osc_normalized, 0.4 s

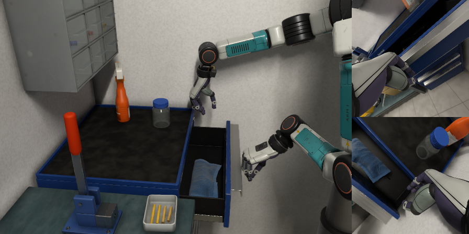R 557 44 203, -32 -38 -87, 62 61 -50, 32, tips 15 24 122, 21 71 123, 4 71 123, -12 72 120, -28 73 108. L 276 135 84, 6 5 -100, -77 -64 -8, 0, tips 15 -42 122, 21 -60 122, 4 -50 122, -13 -52 119, -27 -55 107. Camera -232 933 765, 66 -60 -45, -68 -73 -2

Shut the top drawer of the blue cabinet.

[0.000, 0.000, 0.000, 0.000, 0.000, 0.000, 0.31, 0.000, 0.000, 0.000, 0.000, 0.000, 0.000, 0.000, 0.000, 0.000, 0.000, 0.000, 0.000, 0.000, 0.000, 0.000, 0.267, 0.216, 0.003, 0.043, -0.058, 0.002, 1.00, 0.000, 0.000, 0.000, 0.000, 0.033, -0.011, 0.000, 0.000, 0.000, 0.000, 0.000, 0.000, -0.001, 0.010, -0.001]
